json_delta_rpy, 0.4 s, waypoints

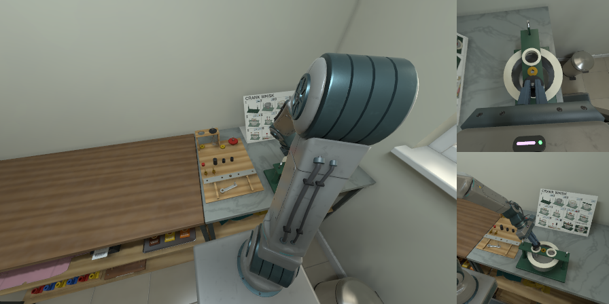R 371 -288 189, -2 -57 -82, -100 3 0, 9. Base. Head -14 46. Camera 2 130 697, 68 -17 -72, -25 -97 0

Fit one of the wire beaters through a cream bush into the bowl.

{"arm": {"position": {"x": 0.1, "y": 0.6, "z": -18.0}, "rotation": {"roll": 0.0, "pitch": -0.1, "yaw": 0.0}, "grip": 0.00}}
